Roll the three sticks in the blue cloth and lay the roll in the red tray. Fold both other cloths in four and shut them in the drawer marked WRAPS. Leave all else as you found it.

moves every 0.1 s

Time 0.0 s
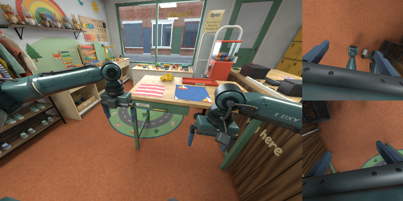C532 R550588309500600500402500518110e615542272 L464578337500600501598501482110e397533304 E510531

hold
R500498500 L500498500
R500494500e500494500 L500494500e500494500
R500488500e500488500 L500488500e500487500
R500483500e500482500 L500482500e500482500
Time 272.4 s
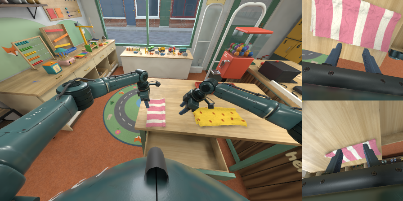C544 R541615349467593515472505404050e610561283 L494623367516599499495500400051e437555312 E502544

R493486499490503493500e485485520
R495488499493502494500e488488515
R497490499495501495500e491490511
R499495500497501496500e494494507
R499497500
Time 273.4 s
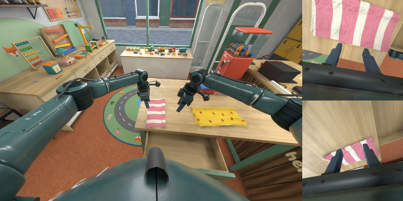C544 R536613351477597504473498404050e601556292 L494623368516599499495500400051e437555312 E502544

R476522522500490496500
R476521523501489496500
R476521522501489496500
R478521521500490496500
R484520516
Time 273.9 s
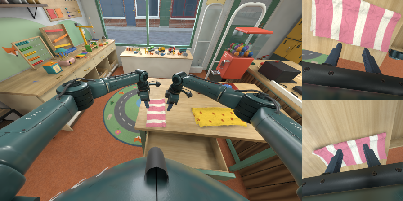C544 R524624363484599500492499400050e580560302 L494623367516599499495500400051e437555312 E502544

R490518510501498499500
R494517506
R495516505
R494517506
R494516506
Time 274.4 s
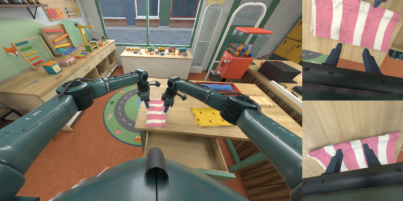C544 R521634366484599501493499400050e571564304 L494623368516599499495500400051e437555312 E502544

R497514503
R499510501
R500509500
R500509500
R500509500
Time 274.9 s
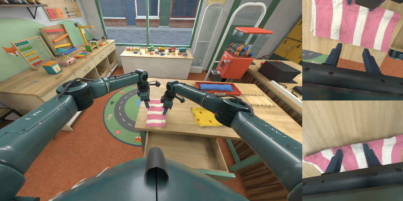C544 R520639366484599501493500400050e567567304 L494623368516599499495500400051e437555312 E502544

R500509500
hold
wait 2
R501502500
R501502500500500500494
hold
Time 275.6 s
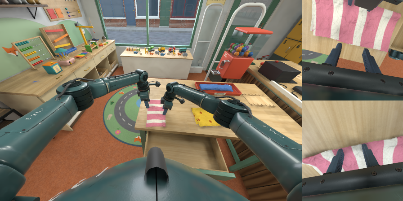C544 R520641367484599501493500400044e566568303 L494623368516599499495500400051e437555312 E502544

hold
hold
R500502500500500500494
hold
R500502500500500500497
hold
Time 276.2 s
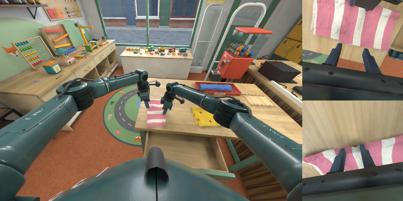C544 R520641367484599501493500400035e566568303 L494623368516599499495500400051e437555312 E502544

R500502500499500500496
hold
hold
hold
R500502499500500500494
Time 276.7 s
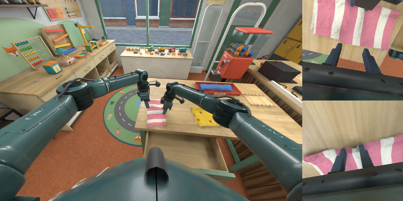C544 R520641367484599501493499400031e565568304 L494623368516599499495500400051e437555312 E502544

hold
R501502499500500500497
hold
hold
R500502500500501500496
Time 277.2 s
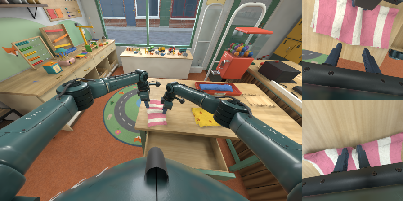C544 R520641367484599501493500400023e566568303 L494623368516599499495500400051e437555312 E502544

hold
hold
hold
R501502500499500500494
hold
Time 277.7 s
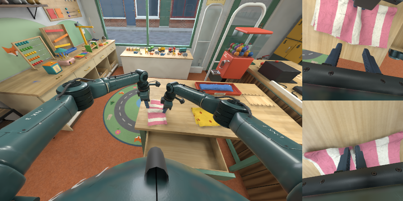C544 R520641367484599501492499400013e566568303 L494623368516599499495500400051e437555312 E502544

R500502499500500500497
hold
hold
hold
R501502500499500500497
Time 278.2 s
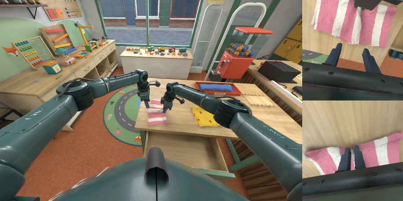C544 R520641367484599501492500400007e566568303 L494623368516599499495500400051e437555312 E502544

R501502500499500500506
hold
hold
R500502499500500500495
hold
hold
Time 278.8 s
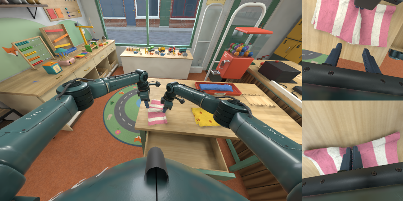C544 R520641367484599501492499400003e566568303 L494623368516599499495500400051e437555312 E502544

hold
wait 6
R500498500
R500493500e504493502
R499489501
R499488501
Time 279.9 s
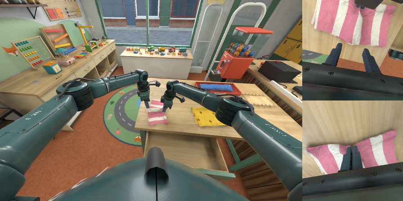C544 R520638366484599501492499400002e567566304 L494623368516599499495500400051e437555312 E502544

R499489500
R500489500
R500493500
R500498500
hold
hold
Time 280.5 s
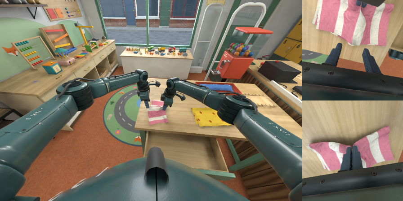C544 R520634367484599501492499400002e568564304 L494623368516599499495500400051e437555312 E502544

R500501500500500502500 L504507500500501499500
R500501500501500504500 L507513500500501498500
R500501500501500504500 L508516500500501498500
R500501500500500504500 L508515501500501498503
R499501500500500505500 L508515500500501498500
